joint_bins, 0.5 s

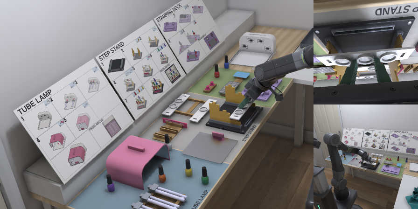R joints 17 11 108 15 25 -22, 477 -168 79, 59 -7 -80, 12 99 0, 35. Torso joints 283. Base. Camera -8 1401 1063, 43 -75 -50, -89 -43 -12

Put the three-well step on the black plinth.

128 133 130 132 122 124 1 128 128 128 128
